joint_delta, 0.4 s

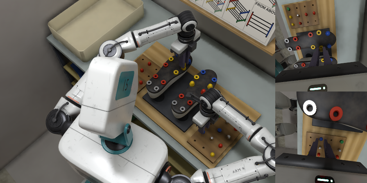R joints 103 48 -103 119 96 -83 -6, 390 -184 70, 0 0 -100, 97 -24 0, 25. L joints 109 -4 -100 40 111 -98 -60, 568 9 203, -1 0 -100, 97 -24 -1, 15. Torso joints 293. Base. Camera -190 -328 1344, 40 33 -85, 52 -85 -8

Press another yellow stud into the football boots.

R494500497500492505501500 L495506500513496508506485 B500500500
